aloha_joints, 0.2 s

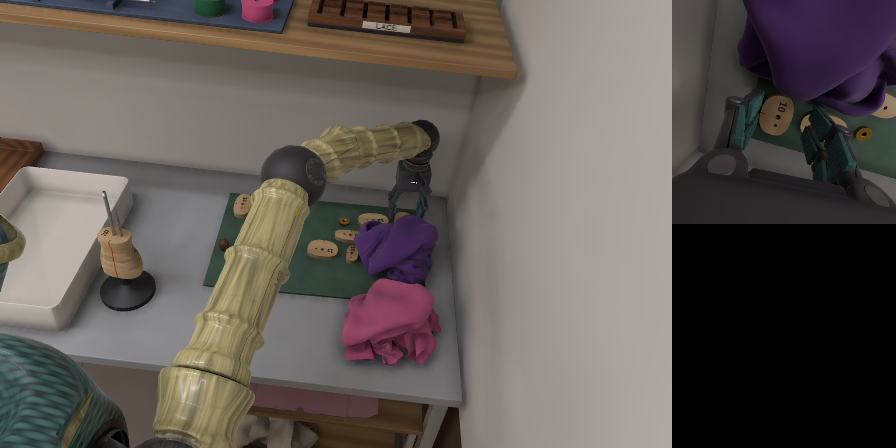R joints 108 3 -40 48 40 -71 139, 971 -502 76, -1 0 -100, -15 99 0, 61. Torso joints 562. Base. Camera -204 -415 1058, 74 6 -67, 15 -99 8
[1.885, 0.047, -0.707, 0.836, 0.694, -1.231, 2.418, 0.54, 0.562, 0.000, 0.000, 0.000]

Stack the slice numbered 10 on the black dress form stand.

[1.860, 0.066, -0.703, 0.799, 0.701, -1.230, 2.439, 0.54, 0.562, 0.000, 0.000, 0.000]
